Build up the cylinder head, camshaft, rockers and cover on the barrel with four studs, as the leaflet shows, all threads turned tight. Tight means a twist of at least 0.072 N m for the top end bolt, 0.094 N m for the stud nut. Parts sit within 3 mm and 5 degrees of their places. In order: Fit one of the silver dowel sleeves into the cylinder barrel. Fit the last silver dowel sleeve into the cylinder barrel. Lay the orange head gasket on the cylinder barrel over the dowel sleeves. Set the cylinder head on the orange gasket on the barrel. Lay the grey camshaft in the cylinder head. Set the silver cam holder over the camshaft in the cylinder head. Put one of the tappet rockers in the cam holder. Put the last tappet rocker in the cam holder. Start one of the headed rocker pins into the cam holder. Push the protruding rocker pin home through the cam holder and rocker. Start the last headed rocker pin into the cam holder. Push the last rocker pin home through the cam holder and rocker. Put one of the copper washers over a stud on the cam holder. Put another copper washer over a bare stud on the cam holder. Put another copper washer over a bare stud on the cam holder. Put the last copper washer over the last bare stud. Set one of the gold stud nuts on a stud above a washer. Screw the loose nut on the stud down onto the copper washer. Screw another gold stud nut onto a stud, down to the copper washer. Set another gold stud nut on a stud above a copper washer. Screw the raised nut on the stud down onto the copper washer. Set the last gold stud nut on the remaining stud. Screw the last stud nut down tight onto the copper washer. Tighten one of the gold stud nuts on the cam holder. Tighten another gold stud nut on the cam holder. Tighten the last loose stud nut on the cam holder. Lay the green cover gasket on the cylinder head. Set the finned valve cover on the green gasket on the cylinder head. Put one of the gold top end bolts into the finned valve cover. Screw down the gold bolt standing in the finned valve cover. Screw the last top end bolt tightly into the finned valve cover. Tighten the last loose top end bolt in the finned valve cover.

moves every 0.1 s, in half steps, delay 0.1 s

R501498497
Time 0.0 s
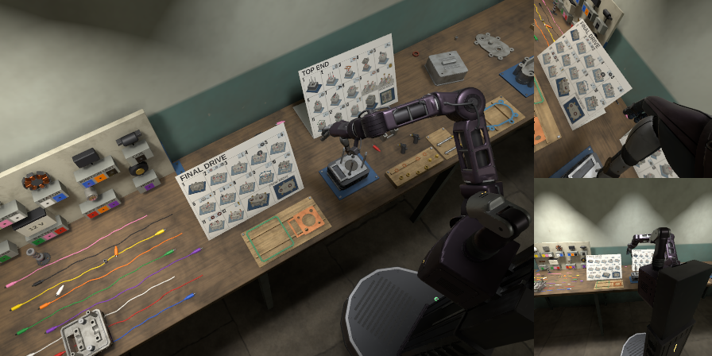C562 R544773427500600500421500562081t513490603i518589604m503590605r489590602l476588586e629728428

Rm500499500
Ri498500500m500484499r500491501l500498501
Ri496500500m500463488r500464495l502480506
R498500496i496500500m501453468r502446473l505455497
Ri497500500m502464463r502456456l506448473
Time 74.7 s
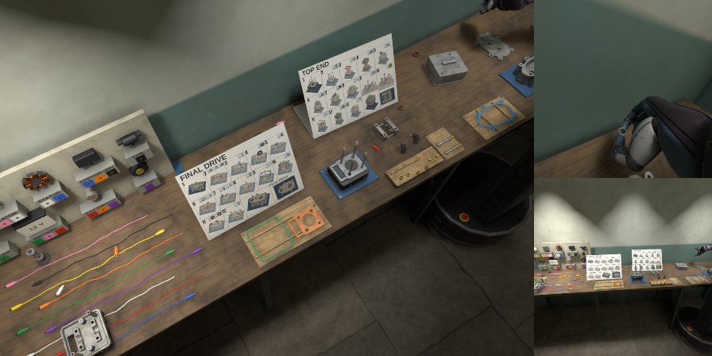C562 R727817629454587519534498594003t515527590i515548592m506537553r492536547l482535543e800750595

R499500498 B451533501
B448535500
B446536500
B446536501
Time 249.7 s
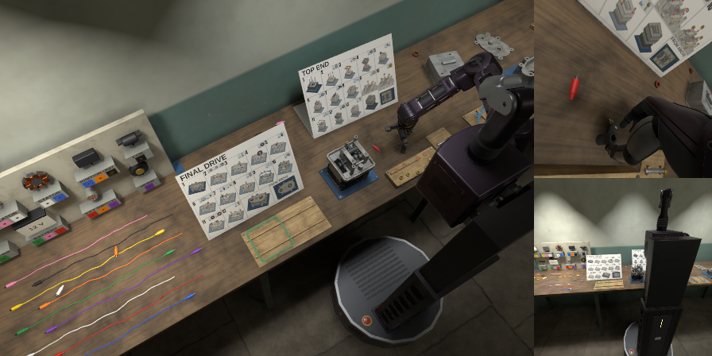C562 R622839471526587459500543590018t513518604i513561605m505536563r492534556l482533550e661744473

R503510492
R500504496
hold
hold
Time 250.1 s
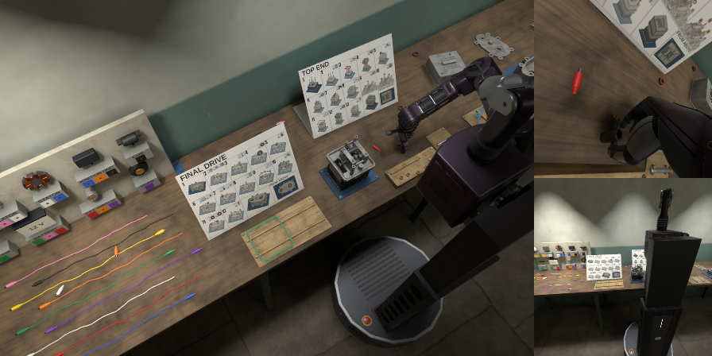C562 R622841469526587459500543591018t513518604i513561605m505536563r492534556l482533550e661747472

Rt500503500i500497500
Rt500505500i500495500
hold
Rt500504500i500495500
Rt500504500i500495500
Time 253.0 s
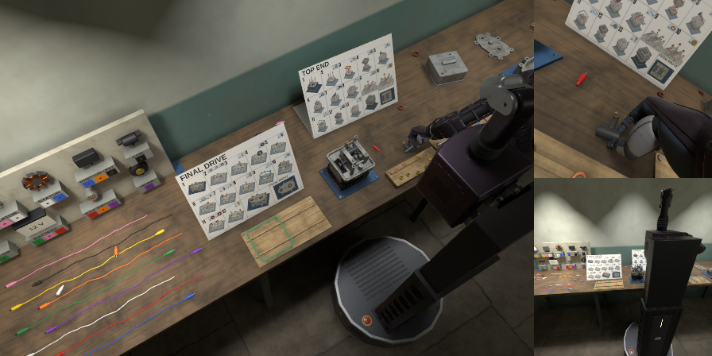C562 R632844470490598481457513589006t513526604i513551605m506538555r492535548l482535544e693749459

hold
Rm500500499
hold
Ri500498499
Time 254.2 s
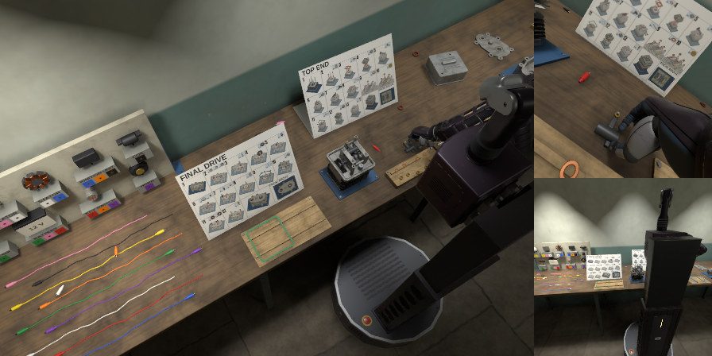C562 R633846471488598486450506586014t513520604i513556605m506538556r492535550l482534546e694751457

Rm500500505r500499504l500500501
Rl500500501
Rl500500501
R497498499502500499500l501499503
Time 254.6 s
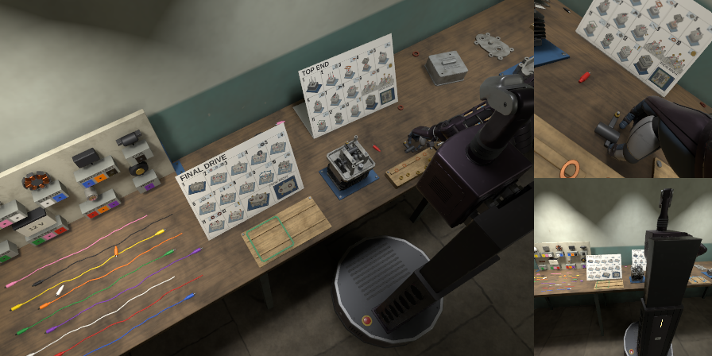C562 R633846471488598486450506586017t513519605i513559605m506537561r492534554l482534547e694751457

R495482498504502495500e496488506
R488464499507504492500r500500501
R478460500513506486500
R470468499519510479500
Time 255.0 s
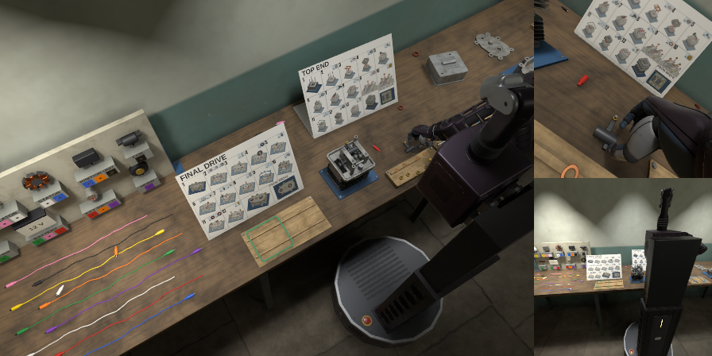C562 R632842471491599489452505587017t513519605i513559605m506537562r492534555l482533550e694749458

R477482498516508483500
hold
R497498499
hold
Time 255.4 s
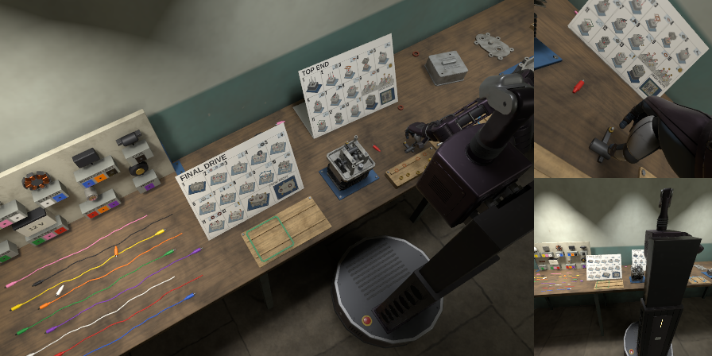C562 R629838471501600499456501590017t513519605i513559605m506537562r492534556l482533550e689750461

hold
Rt500498500i500503501m499499503
Rt499491501i501512502m499502516
Rt499480501i502521501m498515533
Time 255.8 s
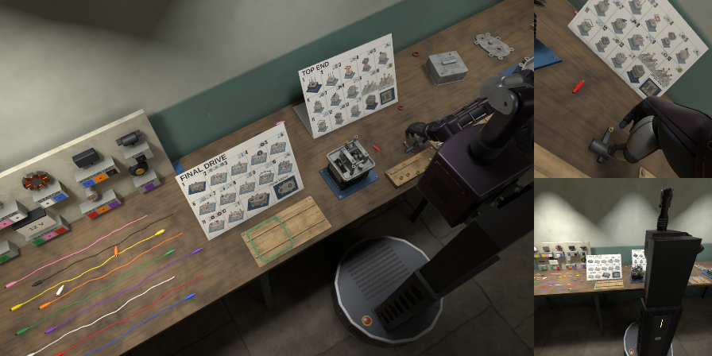C562 R629838471501600499456501590018t513518605i513560605m506537562r492534556l482533550e689750461

R499500498t500475499i504524499m498542539
Rt501480497i505518497m501546528
Ri505510498m502536510
Rm502519500
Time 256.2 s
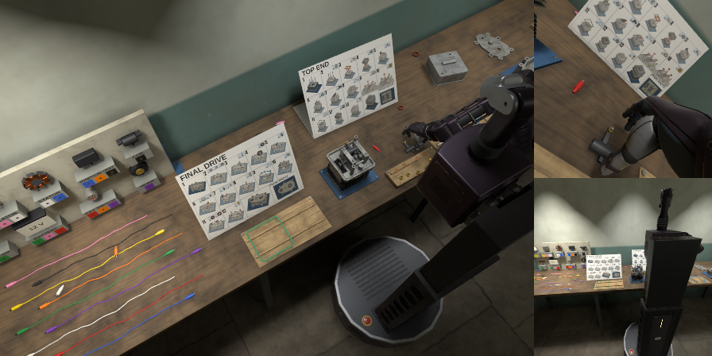C562 R629838471501600499456501590071t513495605i517585605m503570605r492534556l482533550e689750461

hold
Rt500499500
hold
Rm500501500
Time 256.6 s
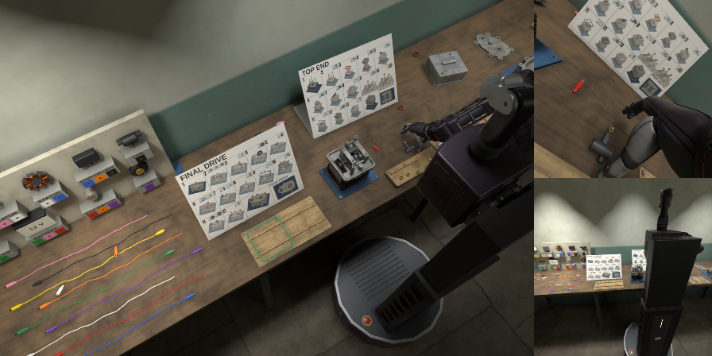C562 R629838471501600499456501590081t513490603i520588605m505589605r492534556l482533550e689750461

Rt500506501i500497501m500496500
Rt500512501i500488501m500487500
Rt500513501i500488500
Rt500505500i500491499m500489500
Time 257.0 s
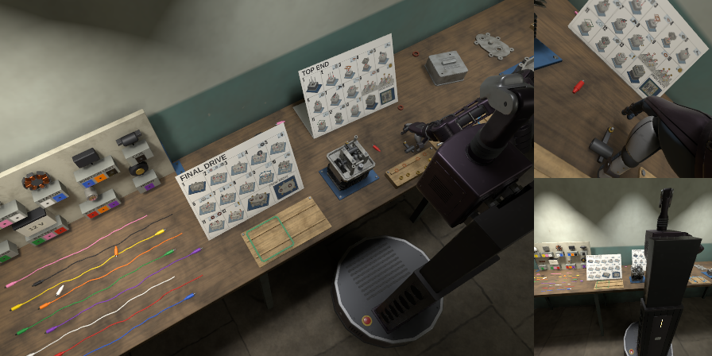C562 R629838471501600499456501590077t513495604i520584606m505584605r492534556l482533550e689750461

Rt500505500i500498499m500495500
Rt500505500i500499500
Rt500519499i500493500m500493499r500500498l500500499
Rt500501500i500499500m500499500r499500500l500500501
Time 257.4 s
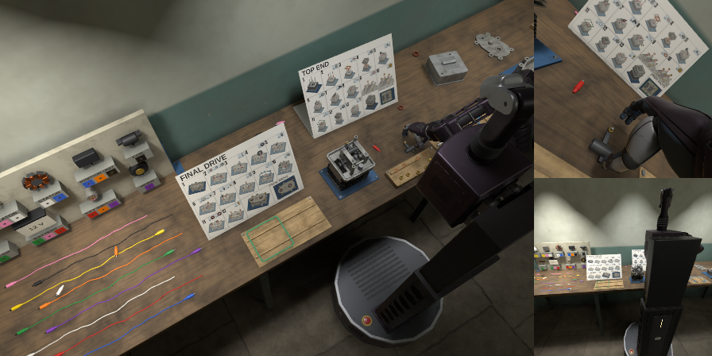C562 R629838471501600499456501590059t513504605i519575605m505574605r492534556l482533550e689750461

Rm500501500l500500501
Rr500500501l500500501
hold
R499500498
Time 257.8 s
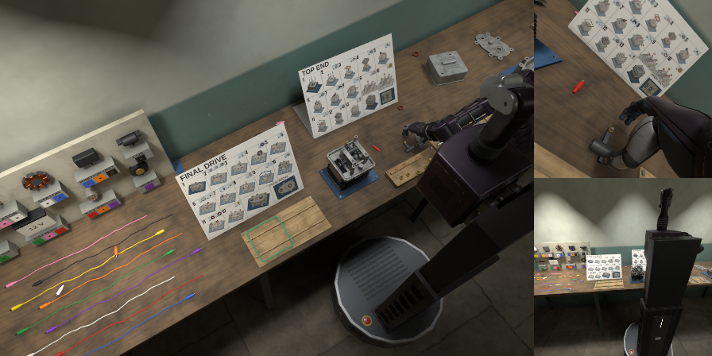C562 R629838471501600499456501590055t513506605i519574605m505573605r491534556l482533550e689750461

R496514497500494500500
R495530496503488501500
R496532497503490501500
R499528498501494502500
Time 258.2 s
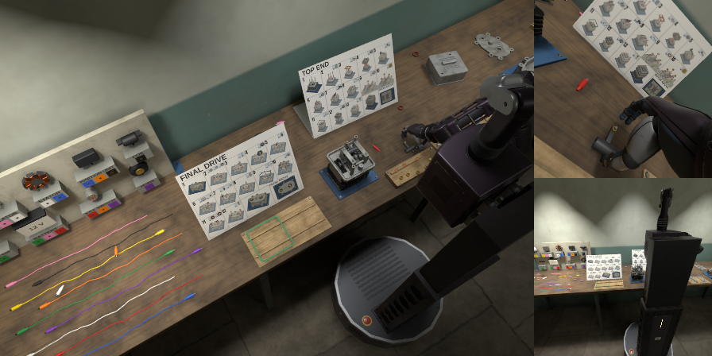C562 R628841471500600500452500588056t513505605i519574605m505574605r492534556l482533550e689752460

R499522498e490510503
R499520498
R497512499
hold
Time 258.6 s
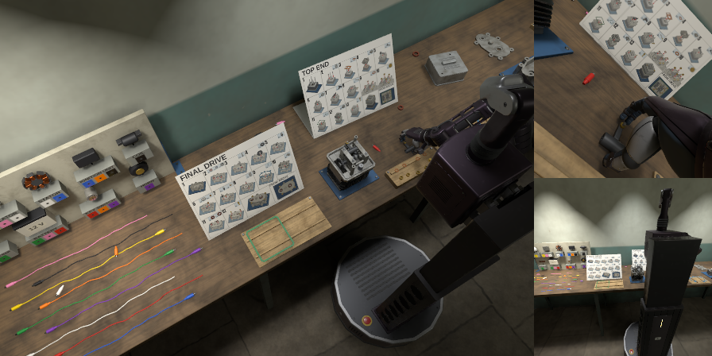C562 R628846471500600500450500587056t513505605i519574605m505574605r492534556l482533550e686755461

R499500498
hold
Rt500504500i500496500m500497500
Rt500505500i500494500m500495500
Rt500505500
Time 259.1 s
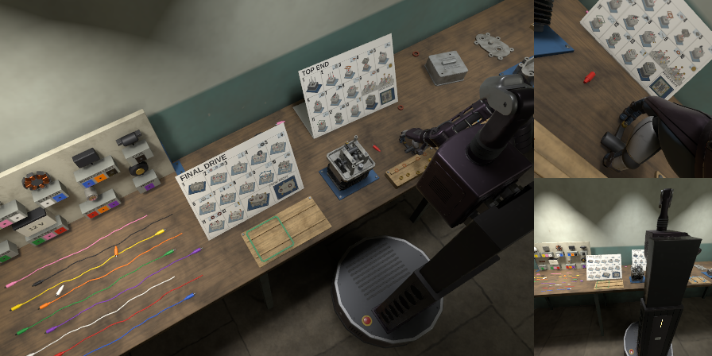C562 R628847471500600500450500587053t513507605i519572605m505572605r492534556l482533550e686755461

Rt500505500i500495500m500495500
Rt500504500i500495500m500495500
Rt500504500i500495500m500495500
Rt500501500i501500500m500500501
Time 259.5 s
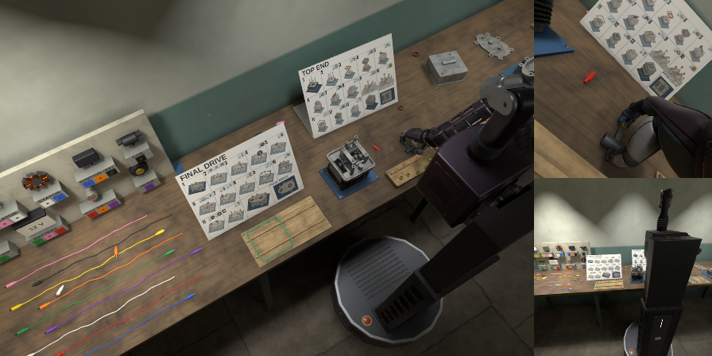C562 R628847471500600500450500587044t513511605i520567605m505567605r492534556l482533550e686755461

Rt500506500i500499500m500499500r500500499l500500499
Rt500510499i500497500m500497499r500500497l500500498
Rl501500498
Rt500509499i499494500m500495499l501500498
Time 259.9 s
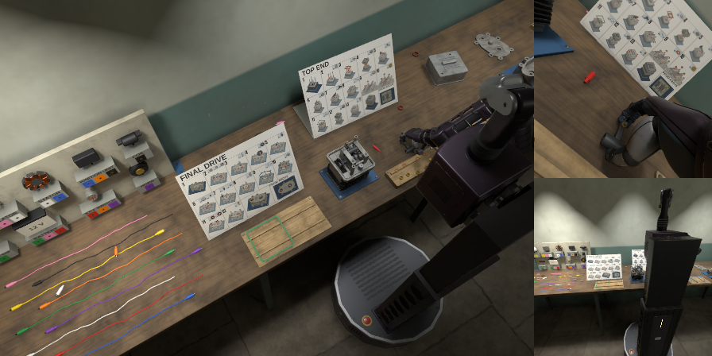C562 R628847471500600500450500587042t513512605i520567605m505566605r492534554l482533549e686755461

Ri499493499r500500498l501500498
Rt501509499r500500498
Ri499492499r500500498l500500498
R499486498
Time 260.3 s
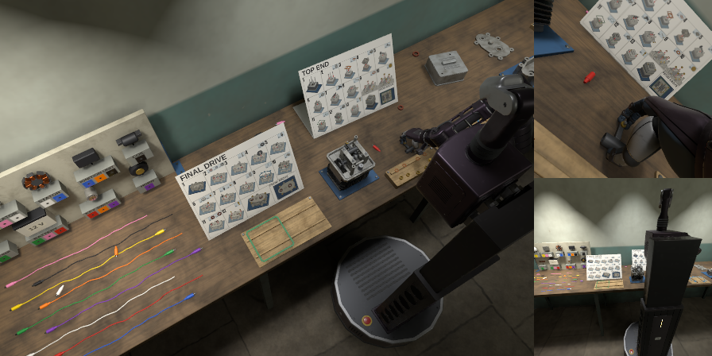C562 R628847471500600500450500587040t513513605i520567605m505563605r492534552l483533547e686755461

R497466499m500499500r500500498l500500498
R492438497500492500500t501510499m500498500r500500498
R487416491500482500500t500507499i500495500m500496500r500500498l500501498
R478418484500468500500t500505499i500497500m500495499r500501498e527442504
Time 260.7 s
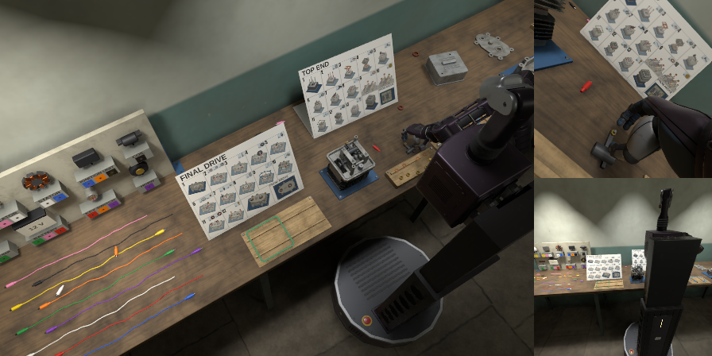C562 R627837471500600500446500584027t514521604i520560605m505562605r492534549l482533545e689751461

R476438483500464500500t499501501i500497501m500496501r500500506l500500505
R484470490499478498500t499500501i500496500m500497500l500499506
R494492496497492499500t499500501i500496500m500497501
R497500499t500503500i500495500m500495500
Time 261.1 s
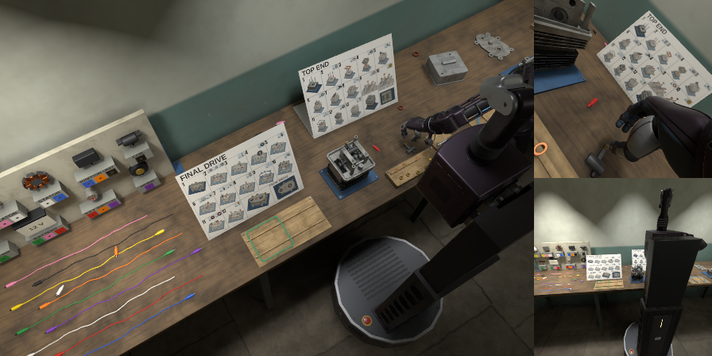C562 R623827468500600500431500573020t513524604i520555605m505557605r492533554l482533549e693742461

Rt500504500i500496500
Rt500504500i500496500m500495500
R499498498t500503500i500495500m500495500
Rt500504500i500495500m500495500
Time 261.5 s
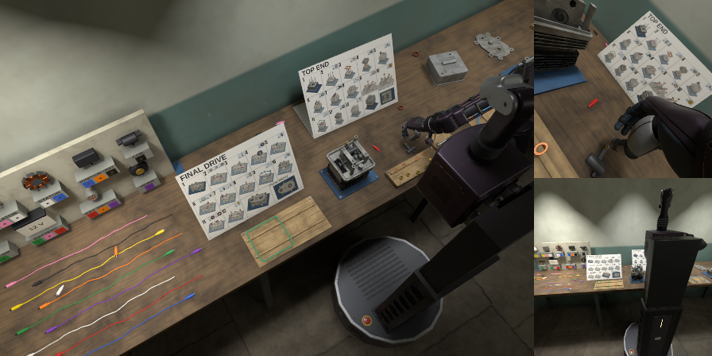C562 R623827468500600499431501572011t513527604i520550605m505551605r492534555l482533550e693742462

Rt500504500i500495500m500495500
Rt500504500i500495500m500495500
Rm500497500
R504514500502504499500t500486500i500514500m500516500
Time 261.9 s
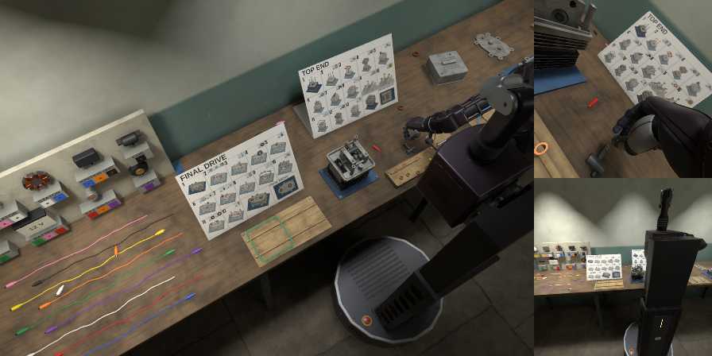C562 R624826468500600499431501572001t513532604i520545606m505545605r492534555l482533550e693741461

R513538504503510501500t500474500i501523500m500528500
R521552505504514503500i501525500
R522554504504514503500i500517499
R515540503503510501500
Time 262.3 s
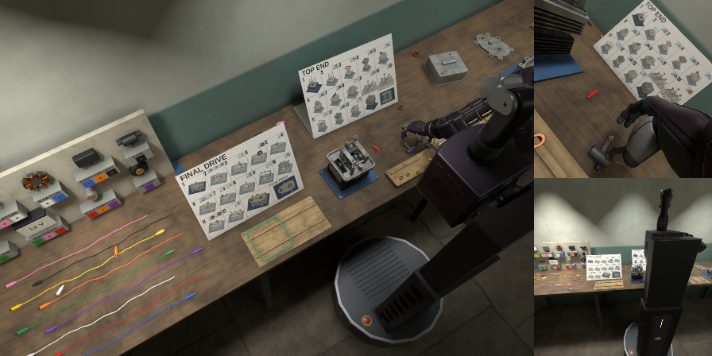C562 R627835469499600501437498577047t513509605i521567606m505570606r492534555l482533550e692746460

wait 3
R499500498
hold
hold
R499502498
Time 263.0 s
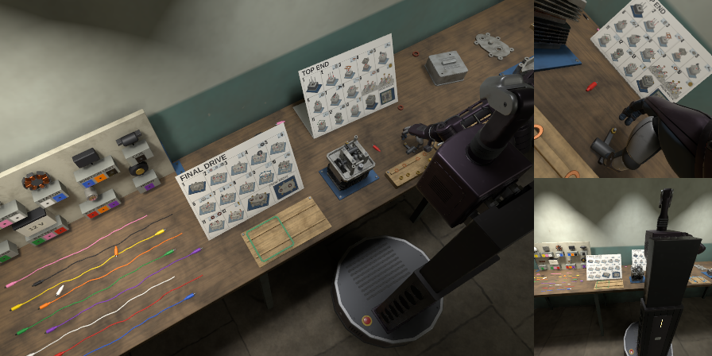C562 R629839470499600502439498579054t513506604i520572605m505573605r492534555l482533550e692749459

R499516498501500502500
R497528499
R497530499
R499524498e487514502
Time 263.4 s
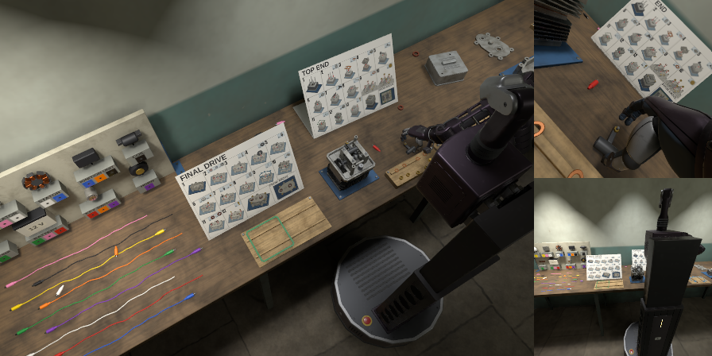C562 R628842470498600502439497579054t513506604i520572605m505573605r492534555l482533550e691751459

R499520498e488508504
R500518500
R499510498
hold
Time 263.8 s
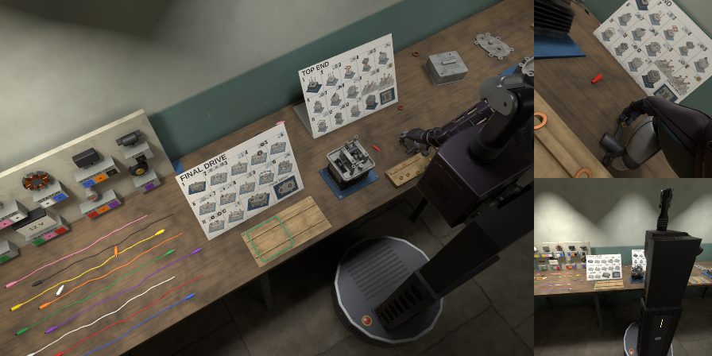C562 R629847470498600502439497579054t513506604i520572605m505573605r492534555l482533550e688754460

hold
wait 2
R498500501
hold
hold
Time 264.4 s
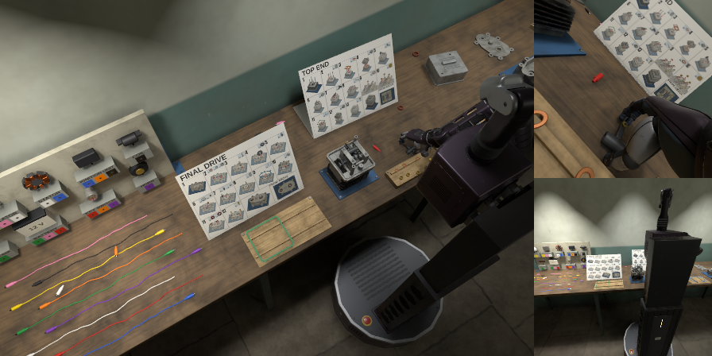C562 R628847470498600502439497579054t513506604i520572605m505573605r492534555l482533550e688754460

hold
hold
hold
hold
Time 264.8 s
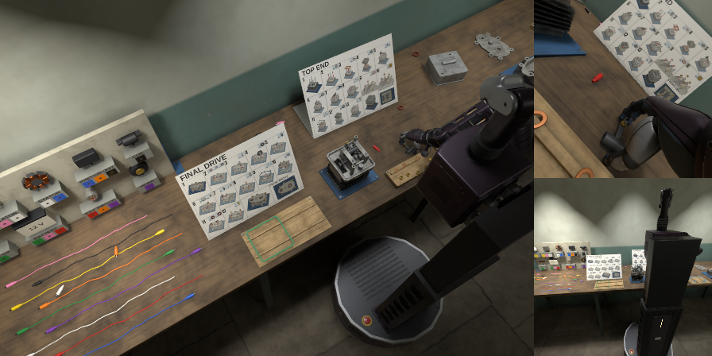C562 R628847470498600502439497579054t513506604i520572605m505573605r492534555l482533550e688754460

hold
hold
hold
hold
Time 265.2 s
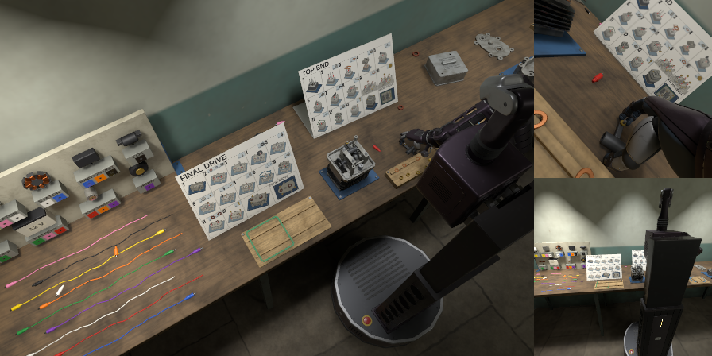C562 R628847470498600502439497579054t513506604i520572605m505573605r492534555l482533550e688754460

hold
hold
hold
hold
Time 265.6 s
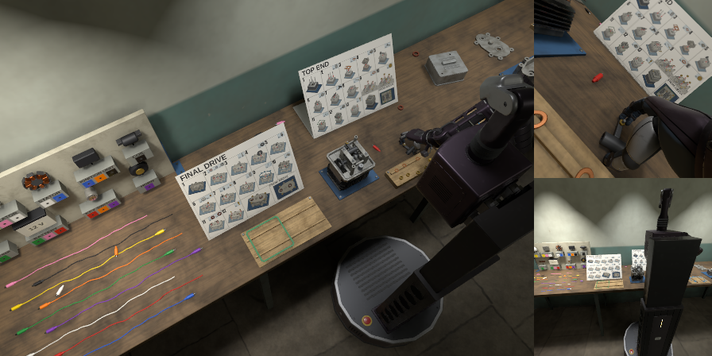C562 R628847470498600502439497579054t513506604i520572605m505573605r492534555l482533550e688754460

hold
hold
hold
hold
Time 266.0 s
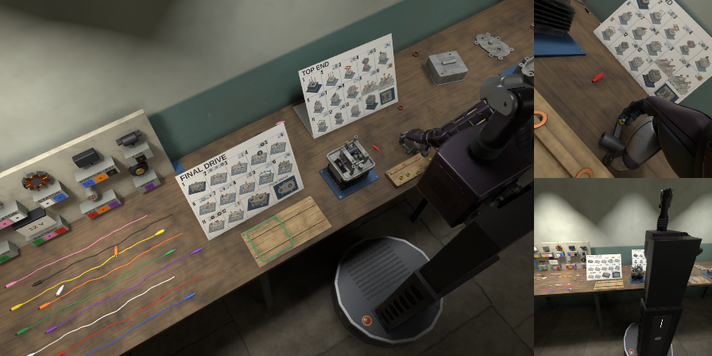C562 R628847470498600502439497579054t513506604i520572605m505573605r492534555l482533550e688754460

hold
hold
hold
hold
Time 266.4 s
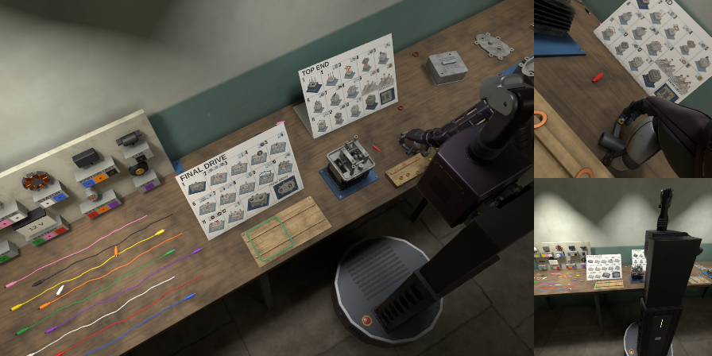C562 R628847470498600502439497579054t513506604i520572605m505573605r492534555l482533550e688754460

hold
hold
hold
hold
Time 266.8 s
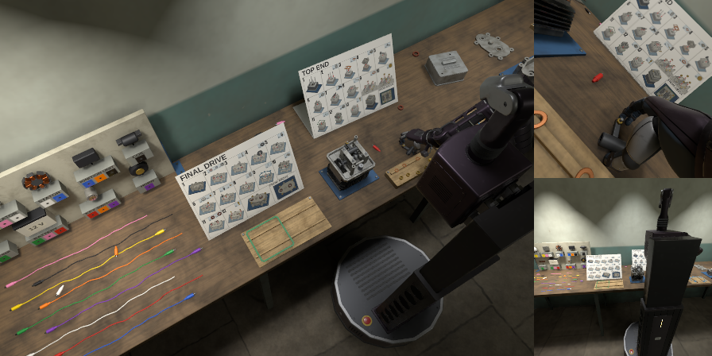C562 R628847470498600502439497579054t513506604i520572605m505573605r492534555l482533550e688754460

hold
hold
hold
hold
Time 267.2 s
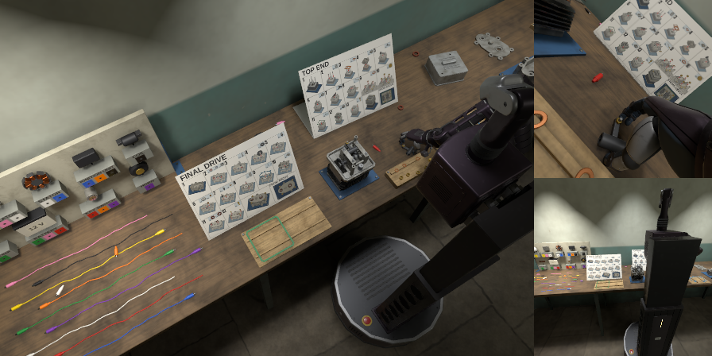C562 R628847470498600502439497579054t513506604i520572605m505573605r492534555l482533550e688754460

hold
hold
hold
hold
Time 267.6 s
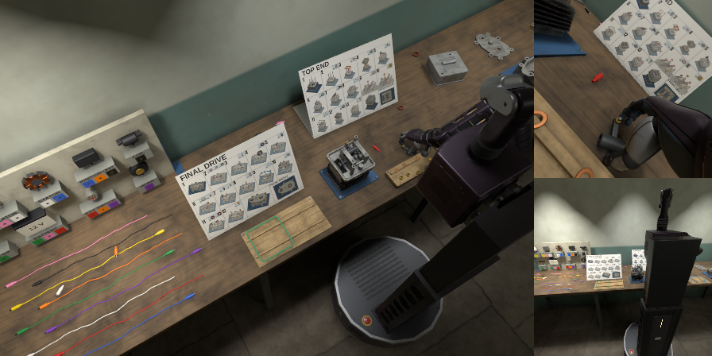C562 R628847470498600502439497579054t513506604i520572605m505573605r492534555l482533550e688754460

hold
hold
hold
hold
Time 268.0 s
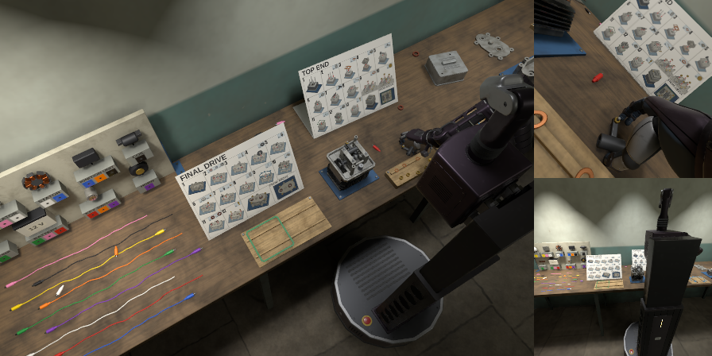C562 R628847470498600502439497579054t513506604i520572605m505573605r492534555l482533550e688754460

hold
hold
hold
hold
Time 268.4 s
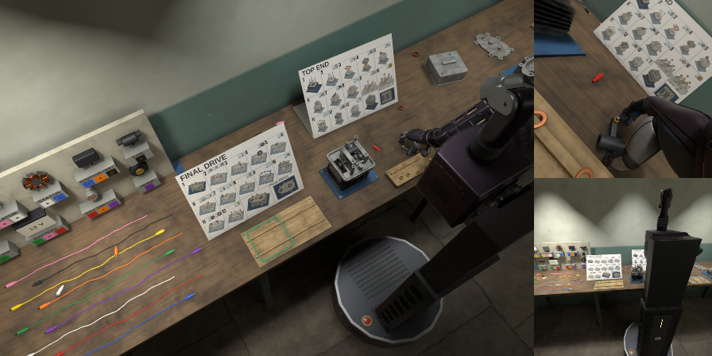C562 R628847470498600502439497579054t513506604i520572605m505573605r492534555l482533550e688754460

hold
hold
hold
hold
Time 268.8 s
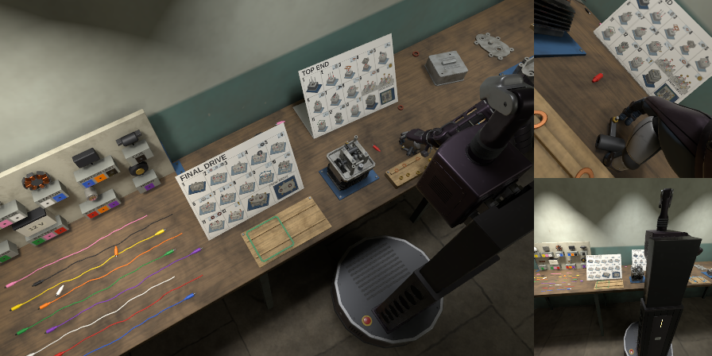C562 R628847470498600502439497579054t513506604i520572605m505573605r492534555l482533550e688754460

hold
hold
hold
hold
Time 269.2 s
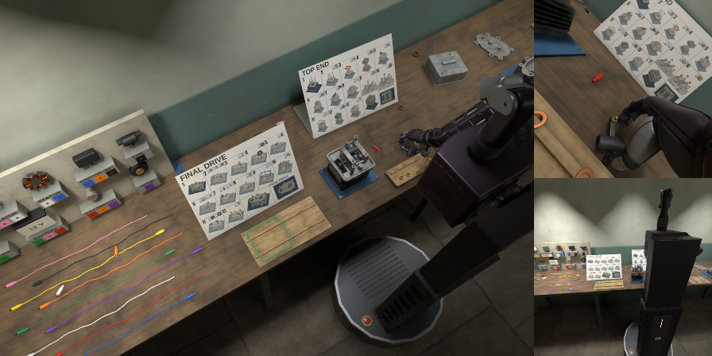C562 R628847470498600502439497579054t513506604i520572605m505573605r492534555l482533550e688754460

hold
hold
hold
hold
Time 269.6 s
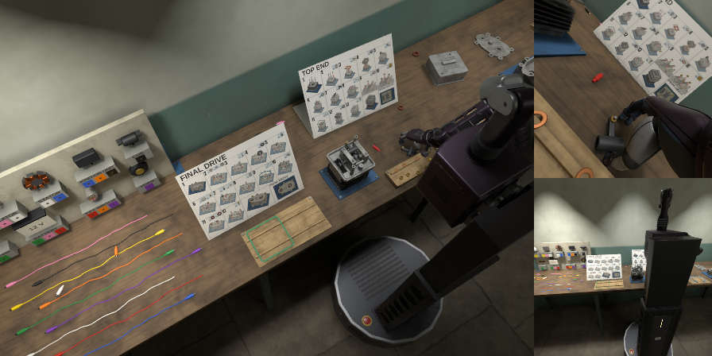C562 R628847470498600502439497579054t513506604i520572605m505573605r492534555l482533550e688754460

hold
hold
hold
hold
